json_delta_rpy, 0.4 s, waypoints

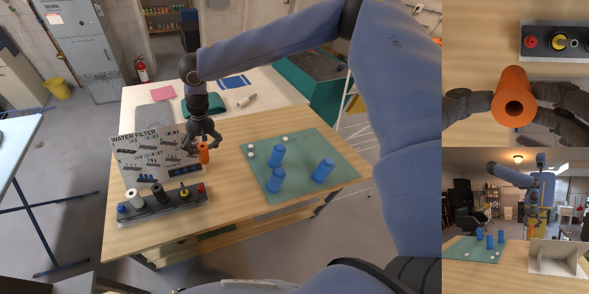R 673 -23 272, 1 0 -100, -8 100 0, 38, tips 0 -34 159, 15 26 160, -15 27 160. Head -9 48. Camera 136 -18 879, 66 -11 -74, -16 -99 0

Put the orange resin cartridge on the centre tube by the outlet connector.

{"arm": {"position": {"x": -39.0, "y": 83.4, "z": 13.4}, "rotation": {"roll": 0.2, "pitch": 0.3, "yaw": 0.1}, "grip": 0.15, "thumb": {"thumb_x": 0.0, "thumb_y": 5.7, "thumb_z": -2.0}, "index": {"index_x": 0.0, "index_y": -4.4, "index_z": -1.5}, "middle": {"middle_x": 0.0, "middle_y": -4.7, "middle_z": -1.7}}, "head": {"pan": 0.1, "tilt": -0.1}}
